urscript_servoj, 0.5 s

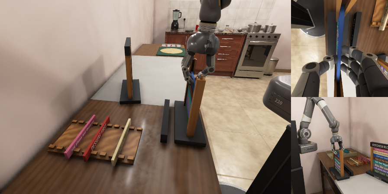R joints 3 14 -61 137 15 42 -77, 252 -312 222, 6 -2 -100, 95 -31 7, 5, tips 0 -15 176, 30 13 178, 0 13 177, -30 13 178. Torso joints 848. Base. Camera 538 224 463, -13 -85 -51, -99 15 0
servoj([0.0528, 0.2473, -1.0683, 2.3837, 0.2629, 0.7407, -1.3447])
rq_move(247)
set_thumb([0.000, -0.015, 0.176])
set_index([0.030, 0.013, 0.178])
set_middle([0.000, 0.013, 0.177])
set_ring([-0.030, 0.013, 0.178])
set_torso([0.848])
set_base([0.000, 0.000, 0.0000])

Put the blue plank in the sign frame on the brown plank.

servoj([0.0780, 0.2609, -1.0443, 2.3891, 0.2984, 0.7227, -1.3680])
rq_move(233)
set_thumb([0.000, -0.020, 0.176])
set_index([0.030, 0.017, 0.178])
set_middle([0.000, 0.017, 0.178])
set_ring([-0.030, 0.017, 0.178])
set_base([0.000, 0.000, -0.0004])
